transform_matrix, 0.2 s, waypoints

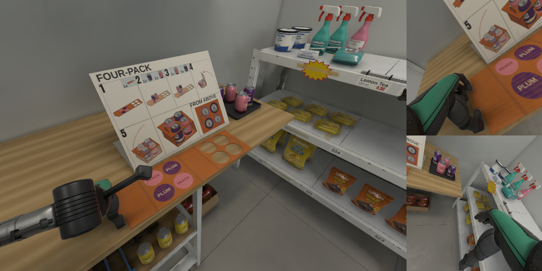R 479 -616 1075, 0 0 -100, 100 0 0, 96, tips 15 -12 123, 21 106 124, 4 106 125, -13 107 122, -28 104 102. L 424 167 848, 5 -8 -100, -86 -51 0, 32, tips 15 -15 108, 16 -79 109, 6 -44 70, -10 -42 61, -22 -41 55. Base. Camera 159 -11 1280, 78 -11 -62, -12 -99 2
right matrix: 0.000 1.000 0.000 0.479 1.000 0.000 0.000 -0.616 0.000 0.000 -1.000 1.075; gripper: 0.096; thumb: 0.015 -0.012 0.123; index: 0.021 0.106 0.124; middle: 0.004 0.106 0.125; ring: -0.013 0.107 0.122; little: -0.028 0.104 0.102
left matrix: 0.507 -0.861 0.054 0.424 -0.856 -0.509 -0.083 0.167 0.099 -0.004 -0.995 0.848; gripper: 0.032; thumb: 0.015 -0.015 0.108; index: 0.016 -0.079 0.109; middle: 0.006 -0.044 0.070; ring: -0.010 -0.042 0.061; little: -0.022 -0.041 0.055
base: 0.000 0.000 0.000

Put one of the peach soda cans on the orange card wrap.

left matrix: 0.507 -0.861 0.054 0.424 -0.857 -0.509 -0.083 0.167 0.099 -0.004 -0.995 0.849; gripper: 0.033; thumb: 0.015 -0.014 0.109; index: 0.016 -0.080 0.109; middle: 0.006 -0.044 0.073; ring: -0.010 -0.040 0.065; little: -0.022 -0.040 0.057
